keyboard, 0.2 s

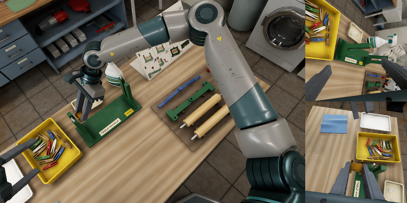R -298 664 320, -40 83 -38, -68 1 73, 29. L -457 696 167, 26 62 74, 20 -79 58, 128. Base. Camera 994, -3 87 49, 100 4 0

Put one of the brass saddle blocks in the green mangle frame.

R> a14 f5 w5 e12 x29
